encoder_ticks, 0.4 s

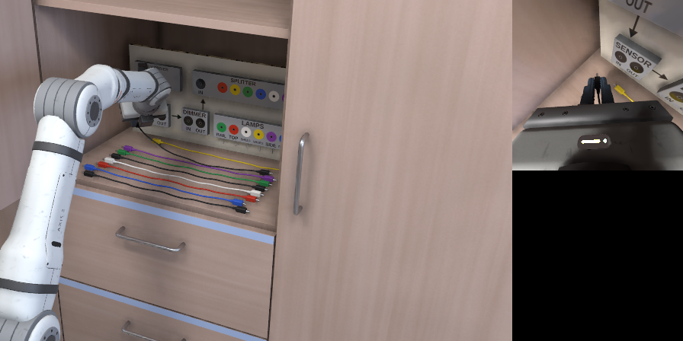R joints -7 29 78 44 41 -64, 763 191 71, 53 53 -67, 71 -70 0, 11. Torso joints 316. Base. Camera -530 -619 655, 85 31 -43, 36 -93 5
1966,2373,2936,2550,2515,1320,11,316,0,0,2048

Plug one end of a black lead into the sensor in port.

1912,2341,2979,2326,2360,1682,0,316,0,0,2048
